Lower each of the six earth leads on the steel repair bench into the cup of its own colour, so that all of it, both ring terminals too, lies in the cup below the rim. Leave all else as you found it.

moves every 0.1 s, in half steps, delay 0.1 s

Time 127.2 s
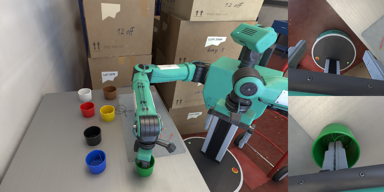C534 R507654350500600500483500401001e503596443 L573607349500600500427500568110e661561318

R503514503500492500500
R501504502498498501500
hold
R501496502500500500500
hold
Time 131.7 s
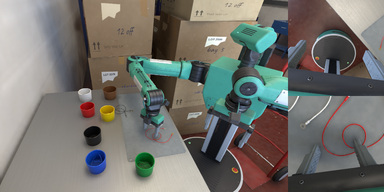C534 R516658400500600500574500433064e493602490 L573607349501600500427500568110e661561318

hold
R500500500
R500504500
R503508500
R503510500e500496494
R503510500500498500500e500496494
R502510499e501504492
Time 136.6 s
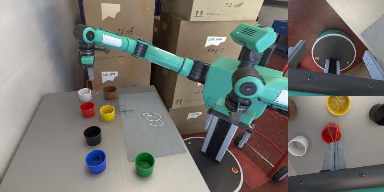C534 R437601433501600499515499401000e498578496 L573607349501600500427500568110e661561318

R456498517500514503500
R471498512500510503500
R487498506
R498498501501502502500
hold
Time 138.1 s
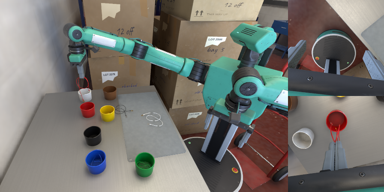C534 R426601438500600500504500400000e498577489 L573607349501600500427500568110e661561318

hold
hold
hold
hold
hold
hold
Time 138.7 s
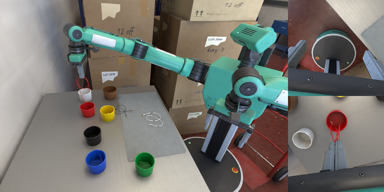C534 R426601438500600500504500400000e498577489 L573607349501600500427500568110e661561318

hold
hold
hold
hold
hold
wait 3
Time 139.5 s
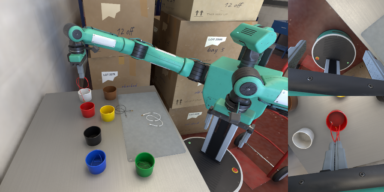C534 R426601438500600500504500400000e498577489 L573607349501600500427500568110e661561318

hold
hold
hold
hold
hold
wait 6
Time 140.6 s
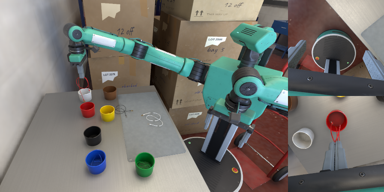C534 R426601438500600500504500400000e498577489 L573607349501600500427500568110e661561318

hold
hold
hold
hold
hold
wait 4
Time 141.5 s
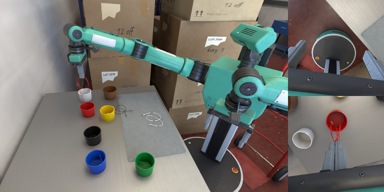C534 R426601438500600500504500400000e498577489 L573607349501600500427500568110e661561318

hold
hold
hold
hold
hold
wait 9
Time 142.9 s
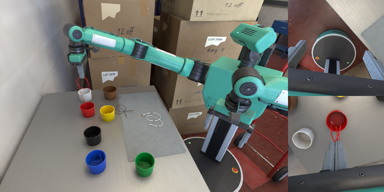C534 R426601438500600500504500400000e498577489 L573607349501600500427500568110e661561318

hold
hold
hold
hold
hold
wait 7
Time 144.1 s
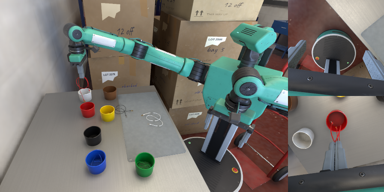C534 R426601438500600500504500400000e498577489 L573607349501600500427500568110e661561318

hold
hold
hold
hold
hold
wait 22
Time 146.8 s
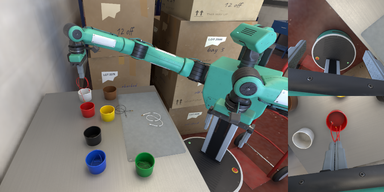C534 R426601438500600500504500400000e498577489 L573607349501600500427500568110e661561318

hold
hold
hold
hold
hold
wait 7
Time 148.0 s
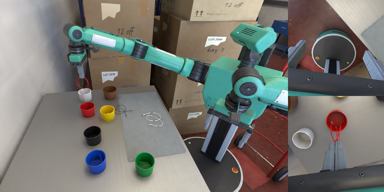C534 R426601438500600500504500400000e498577489 L573607349501600500427500568110e661561318

hold
hold
hold
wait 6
R510508497
R515522493e498508513
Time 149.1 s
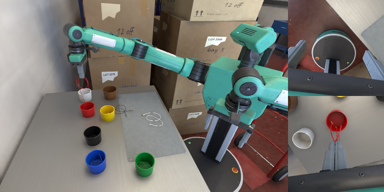C534 R426601438500600500504500400000e498577489 L573607349501600500427500568110e661561318

R509538495e495516512
R500546500e494522508
R492550499e493522498
R489548499
R489548499
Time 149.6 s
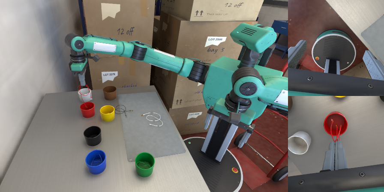C534 R425613437500600500504500400000e497581493 L573607349501600500427500568110e661561317

R492548499500504500500
R498544501500520500500
R506536500500542500500
R510528499498570501500
R511522501500592500500e501504507
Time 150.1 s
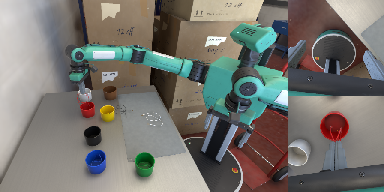C534 R424625437500600500483500402000e495587495 L573607349501600500427500568110e661561317

R511520501500600500500
R510518499500602500500
R508522501500602500500
R507524502500602500500e498508501
R506524500500602500500e499506498
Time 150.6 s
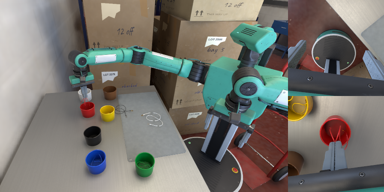C534 R426631437500600500411500454000e495589498 L573607349501600500427500568110e661561317

R504524499500604500500e499506496
R503528500500604500500e497512497
R503532500499602498500e497512497
R503536500499602498500e499514498
R503540500500602500500e499516498
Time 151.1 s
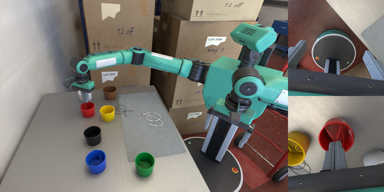C534 R426640437500600500410500544000e495591500 L573607349501600500427500568110e661561317

R503546500500596500500e497516497
R503550500500588500500
R503550500500570500500
R503546500500548500500
R503534500498526501500
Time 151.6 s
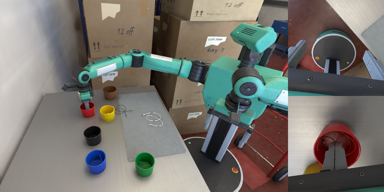C534 R426653437501600500466500594000e494595500 L573607349501600500427500568110e661561317

R503524500498512501514
R503512500
hold
hold
hold
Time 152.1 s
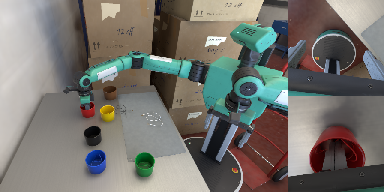C534 R426658437500600500475500597000e494598501 L573607349501600500427500568110e661561317

hold
hold
hold
hold
hold
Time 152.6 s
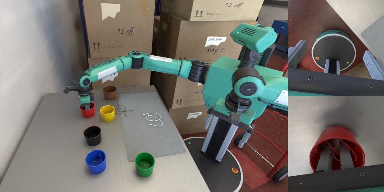C534 R426658437500600500474500597014e494598501 L573607349501600500427500568110e661561317

R503472500
R503442500
R506416500e502464487
R506404500500500500540
R503408500500500500540
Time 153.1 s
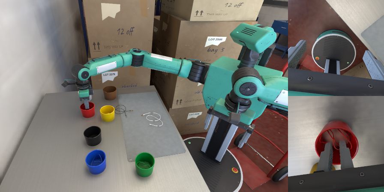C534 R426645437500600500475500597016e495594501 L573607349501600500427500568110e661561317

R503428500502500499540
R503460500502500499522
R503484500501500502500
hold
hold
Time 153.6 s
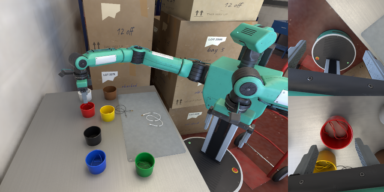C534 R426633437500600500475500597071e495588499 L573607349501600500427500568110e661561317

hold
hold
R501498502500510500460
R500500506498522501460
R497502508498532501460
R494502511498536501460
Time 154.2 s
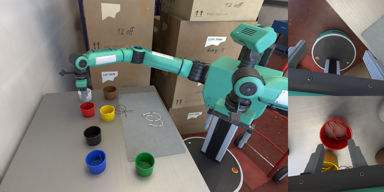C534 R425634438500600500485500599034e495589499 L573607349501600500427500568110e661561317

R495504510498538501474
R497508508498540501500
R497510508497540503500e498502501
R497510505497540503500
R500510506498538501500
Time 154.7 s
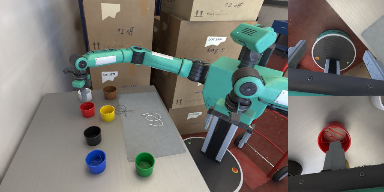C534 R423636440498600499517502599000e495590501 L573607349501600500427500568110e661561317

R500512503498538501500
R500512503498540501500
R501512502498540501500
R501512502497538503500e500498500
R503512500498536504500e500498500
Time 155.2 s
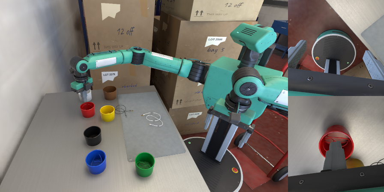C534 R423640440497600498554503584000e495591502 L573607349501600500427500568110e661561317

R504508502498532501500
R504510502498524501500
R501522502500514500500
R503536500
R503544500500500500500
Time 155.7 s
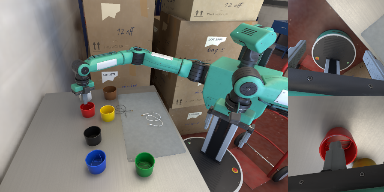C534 R422645441495600499571504570000e495592504 L573607349500600500427500568110e661561318

R503544500
R503534500
R503524500
R503510500
hold
